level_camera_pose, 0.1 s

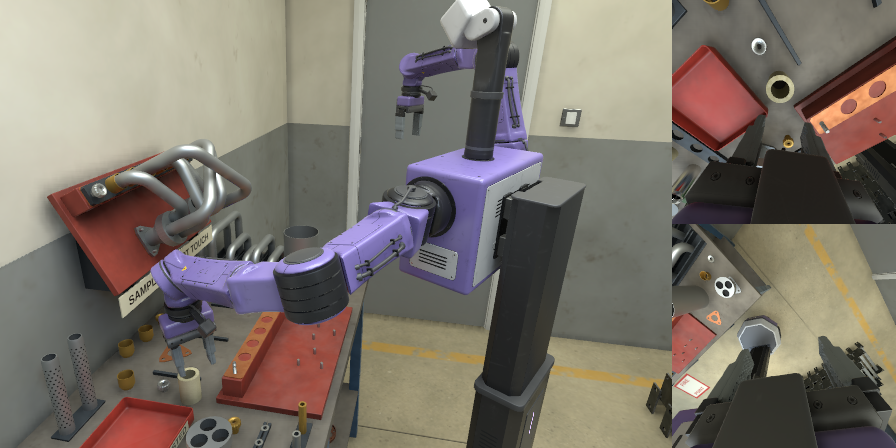R 250 256 1523, 0 100 0, 66 0 75, 94. L -275 604 755, 6 100 5, 83 -8 55, 52. Base. Camera 1523, 1 36 93, 100 -2 0
R563564631500600500566500575094 L431651439506600505583492555052 B500500500

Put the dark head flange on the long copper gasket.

L425653424505600505569494572052
